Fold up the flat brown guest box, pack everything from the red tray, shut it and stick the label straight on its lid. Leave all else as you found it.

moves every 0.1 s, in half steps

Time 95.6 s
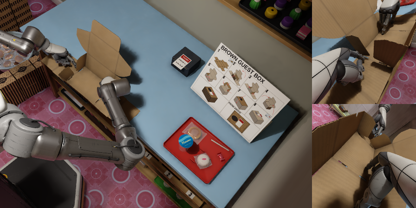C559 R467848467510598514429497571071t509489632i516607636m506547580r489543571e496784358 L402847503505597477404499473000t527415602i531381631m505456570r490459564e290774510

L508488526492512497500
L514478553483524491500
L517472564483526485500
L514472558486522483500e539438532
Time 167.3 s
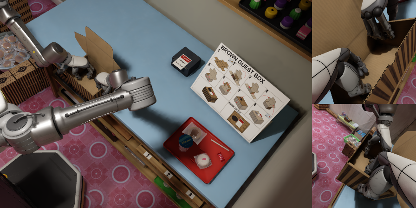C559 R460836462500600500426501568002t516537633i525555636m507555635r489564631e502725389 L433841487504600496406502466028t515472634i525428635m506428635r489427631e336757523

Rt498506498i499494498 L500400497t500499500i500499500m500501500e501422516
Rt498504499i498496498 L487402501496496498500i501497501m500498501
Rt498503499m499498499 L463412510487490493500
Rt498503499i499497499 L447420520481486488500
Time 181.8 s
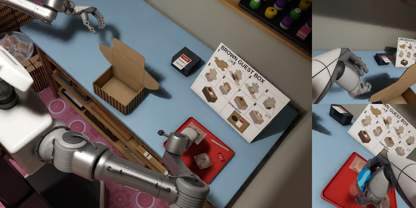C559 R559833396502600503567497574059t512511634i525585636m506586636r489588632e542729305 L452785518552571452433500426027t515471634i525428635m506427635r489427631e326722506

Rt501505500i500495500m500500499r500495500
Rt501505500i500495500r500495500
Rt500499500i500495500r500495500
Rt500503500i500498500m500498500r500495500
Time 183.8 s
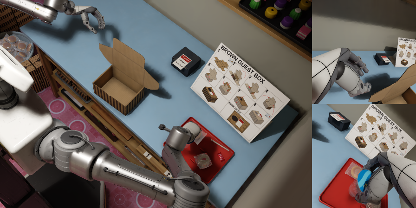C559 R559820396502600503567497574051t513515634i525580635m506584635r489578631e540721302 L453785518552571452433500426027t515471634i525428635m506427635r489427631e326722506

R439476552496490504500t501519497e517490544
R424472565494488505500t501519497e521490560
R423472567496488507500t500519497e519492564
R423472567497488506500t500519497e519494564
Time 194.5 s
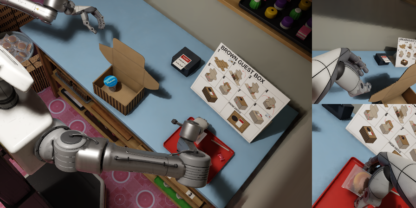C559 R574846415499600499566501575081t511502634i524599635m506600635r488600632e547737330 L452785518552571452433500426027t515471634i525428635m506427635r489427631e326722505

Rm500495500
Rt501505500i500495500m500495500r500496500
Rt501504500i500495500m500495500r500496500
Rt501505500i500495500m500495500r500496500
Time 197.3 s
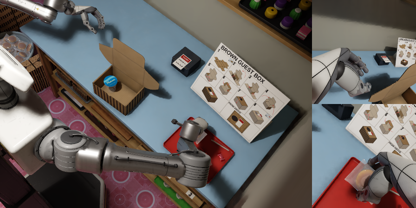C559 R574846415499600499566501575037t514520634i525585635m506562635r488574632e547737330 L452785518552571452433500426027t515471634i525428635m506427635r489427631e326722505

Rt500509498i500493499m500492499r500492500
Rt499508499i500494499m500493499r500492500
Rt499507499m500493498
Rt499508499i500496500m500492498r500496500
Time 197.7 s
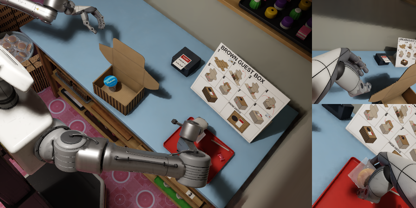C559 R574846415499600499566501575025t514525633i525577634m506557636r488564632e547737330 L452785518552571452433500426027t515471634i525428635m506427635r489427631e326722505

R499490499t499508499i500497500m500491497r500497500
R499480499t499509499i500497500m499491497r500497500
R499468499t499510499i500497500m499490497r500497500
R499460499t499511498r500497500
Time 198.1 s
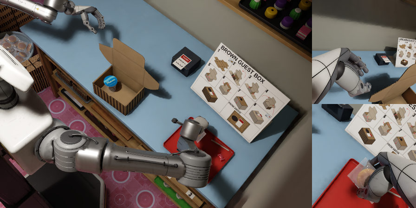C559 R574842414499600499566501575023t514525634i525573634m507556637r488561632e547734329 L452785518552571452433500426027t515471634i525428635m506427635r489427631e326722505

R497452500t499511498m499490496
R499450499t499510498m499490495
R499466499t499510498
R499486499t499510498
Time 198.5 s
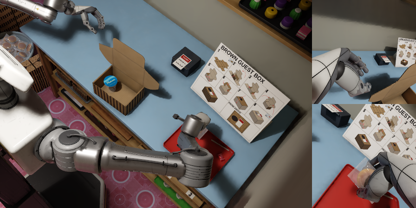C559 R574833415499600500566501575022t514525634i524572634m507555638r489559632e547727327 L452785518552571452433500426027t515471634i525428635m506427635r489427631e326722505

Rt499510498
Rt499510498
R493496501t499510498m499490494
R460486513t499510498
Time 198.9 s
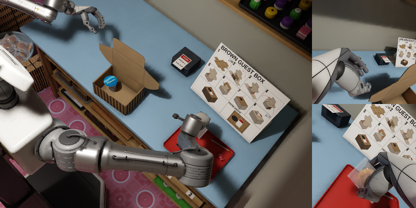C559 R573833415499600499566501575022t514525634i524572634m508555637r489559632e547727327 L453785518552571452433500426027t515471634i525428635m506427635r489427631e326722506

R423476526t499510498e501488518
R404472532501498499500t499511498e502486526
R403470534t499511498m498490495
R404472535501498499500t499511498
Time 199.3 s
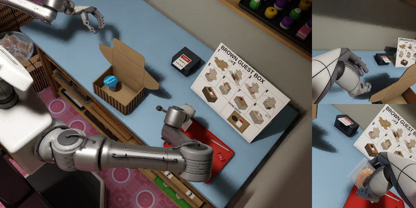C559 R553827422500600500565500576022t514525634i525572634m508555637r489559632e547724330 L452785518552571452433500426027t515471634i525428635m506427635r489427631e326722506

R404474535501496499500t499511498
R405476537t499511498e503500547
R407476541501496501500t499511498e501496559
R408478542501496501500t499511498e498500568
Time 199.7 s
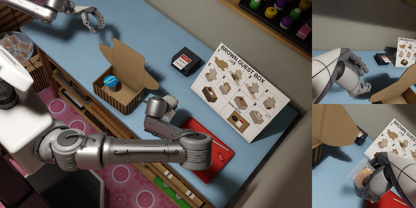C559 R533822431500600502563498577022t514525634i525572634m508555637r489559632e548724340 L452785518552571452433500426027t515471634i525428635m506427635r489427631e326722505

R408478545500496500500t499511498e498498574
R408478545500496500500t499511498e492502582
R409478547500496500500t499511498m498489495e489502585
R409482547499494499500t499510498e484504589
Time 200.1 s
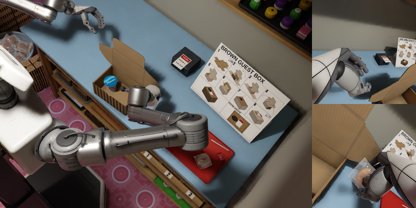C559 R514818441501600502561498579022t514525634i525572634m507555637r489559632e546724356 L452785518552571452433500426027t515471634i525428635m506427635r489427631e326722505

R411482548499494499500t499510498e477500595
R409486549499494499500t499511498e471502598
R411492551500494500500t499511498e466510595
R412508550500494500500t499510498e465522591
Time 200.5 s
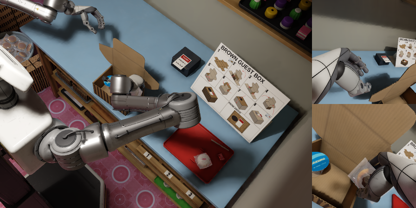C559 R495816452501600501558498582022t514525634i525572634m506555637r489559632e541725376 L452786518552571452433500426027t515471634i525428635m506427635r489427631e326722505

R421522547t499510498e462536585
R448554532503498500500t499511498e468556560
R475580515t499511498e481570532
R496588501501498501500t499511498e490574510
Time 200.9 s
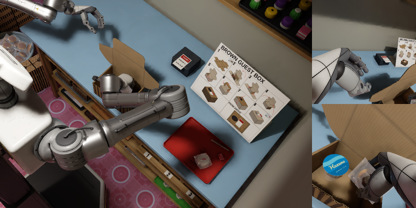C559 R485829459501600501556498583022t514525634i525572634m506555637r489558632e534736389 L452785518552571452433500426027t515471634i525428635m506427635r489427631e326722505

R503582497t499511498e491568503
R503568497t499511498e493558498
R503554497t499511498e492548500
R502540496t499511498e493532501
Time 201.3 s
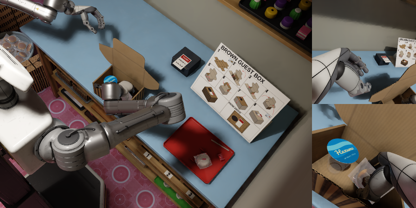C559 R485843459501600501556498583022t514525634i525572634m506555637r489558632e532748390 L452786518552571452433500426027t515471634i525428635m506427635r489427631e326722505

R502528496t499511498
R500514497t499511498
Rt498511498
Rt498511498
Rt498511498
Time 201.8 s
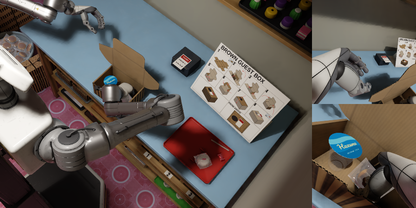C559 R485846459501600502556498583022t514525634i525572634m506555637r489558632e532751390 L452785518552571452433500426027t515471634i525428635m506427635r489427631e326722505

Rt498511498
Rt498511498
R503498497t498511498
Rt498511498
Rt498511498
Rt498511497
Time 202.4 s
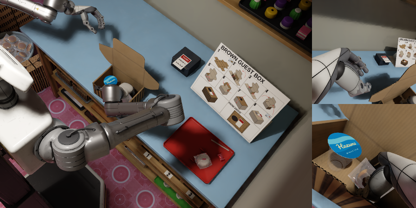C559 R486846459501600502556498583022t514525634i525572634m506555637r489558632e532751390 L452785518552571452433500426027t515471634i525428635m506427635r489427631e326722505

Rt498511497
Rt498511498
Rt499505499m500495497
Rt500500501m500499500
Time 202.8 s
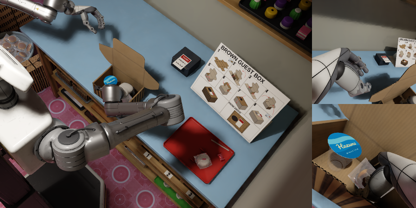C559 R486846459501600502556498583023t514524634i525572634m506555637r489558632e532751390 L452785518552571452433500426027t515471634i525428635m506427635r489427631e326722505

Ri500501500m500501500r500501500
Rt500499500
Ri500502500m500501499r500502500
Rt500499499i500502500r500502500
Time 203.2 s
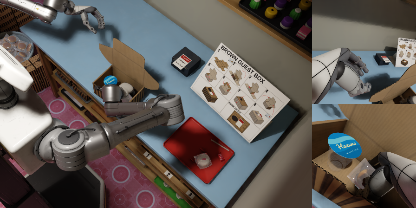C559 R486846459501600502556498583026t514523634i525573634m506557637r488560632e532751390 L452785518552571452433500426027t515471634i525428635m506427635r489427631e326722505

Rt499496499i500505500m499505499r500506500
Rt499495500i500510501m499511499r500511500
Rt499493500i500513501m500517501r500517500
Rt499493500i500513501m501516499r500520500
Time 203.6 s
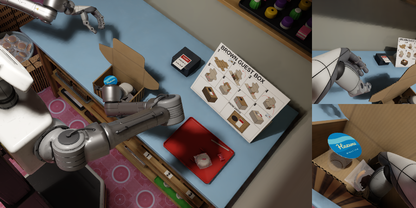C559 R486846459501600502556498583045t513516634i525585635m506571637r488575632e532751390 L452785518552571452433500426027t515471634i525428635m506427635r489427631e326722505

Rt499491500i500512500m501516499r500513500
Rt498491500i500512500m500517499r500513500
Ri500508500m500514500r500509500
Rt500497500i500503500
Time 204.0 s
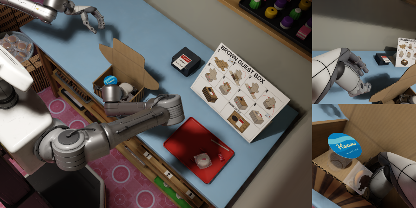C559 R486846459501600502556498583071t511507634i525599636m506590636r488591632e532751390 L452785518552571452433500426027t515471634i525428635m506427635r489427631e326722505

Rt500501500i500499500
Ri500498500
Rt500503500
hold
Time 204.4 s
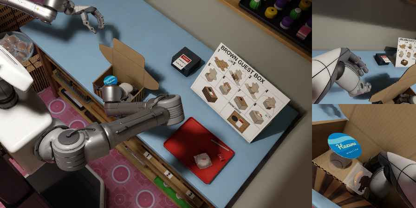C559 R486846459501600502556498583069t512509634i525597635m506592636r488592632e532751390 L452785518552571452433500426027t515471634i525428635m506427635r489427631e326722505

hold
hold
hold
hold
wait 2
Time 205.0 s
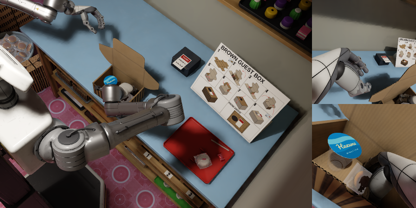C559 R486846459501600502556498583068t512509634i525597636m506592636r488592632e532751390 L452785518552571452433500426027t515471634i525428635m506427635r489427631e326722505

R500490497
R500478497
R500466497i500499500
R500454494i500498500e506466500
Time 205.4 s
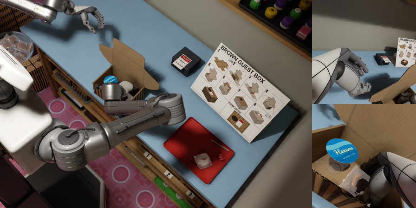C559 R486841459501600502556498583068t512510634i525596635m506592636r488592632e533748389 L452785518552571452433500426027t515471634i525428635m506427635r489427631e326722505

R499444496i500498500e506454503
R499434496i500497500e507450499
R499426496e509446495
R499416496i500497500e507434496
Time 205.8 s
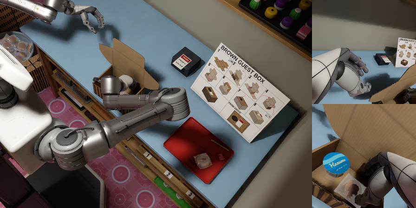C559 R486826459501600502556498583067t512510634i525593635m506592636r488592632e534738389 L452785518552571452433500426027t515471634i525428635m506427635r489427631e326722506

R499432496e503444497
R500464497
hold
R500500497
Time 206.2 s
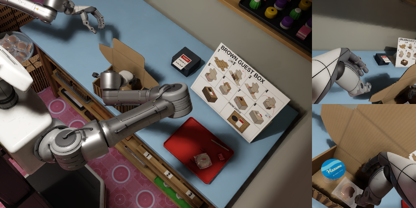C559 R486820458501600502556498583066t512510634i525592635m506592636r488592632e535730388 L452785518552571452433500426027t515471634i525428635m506427635r489427631e326722505

hold
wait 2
Rt499498500i499503500m500495498r500499499
R500498497t499492501i497510501m499479488r499482495
Rt498485500i494516500m499459466r499461477
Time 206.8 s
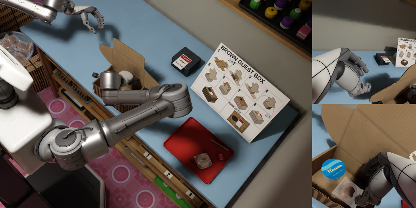C559 R485820458501600502556498583067t511507635i523596636m506583632r488587630e535730388 L452785518552571452433500426027t515471634i525428635m506427635r489427631e326722505

Rt498484499i494515499m500464457r501455452
Rt498489498i495510498m501480460r502472449
Rr502491470
Rr501499490
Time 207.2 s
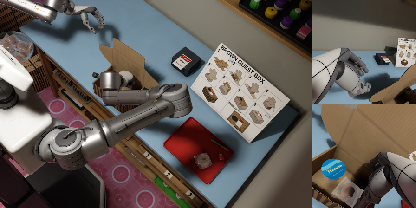C559 R485820458501600502556498583072t509491633i517612634m506547583r489543576e535730388 L452785518552571452433500426027t515471634i525428635m506427635r489427631e326722505

Rt500499500m500500497r500501495
R504498493t501504501i500498501
R532492470493494504500t501508501i500495501
R561488445487486509500t502511501i500492501e539456419
